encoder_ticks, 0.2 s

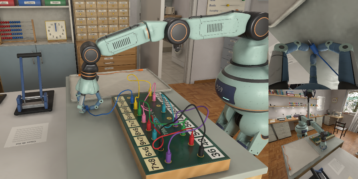R joints 0 80 22 -5 65 -120, 734 -21 2, 13 -8 -99, -52 84 -14, 27, tips 0 -22 133, 19 10 132, -19 11 133. Torso joints 302. Base. Camera 758 869 436, -24 -90 -37, -97 26 0
2049,2958,2298,1991,2783,679,27,0,-22,133,19,10,132,-19,11,133,302,0,0,2048

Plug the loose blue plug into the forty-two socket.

2049,2976,2267,1992,2795,677,19,0,-17,133,15,9,134,-15,8,133,302,0,0,2048
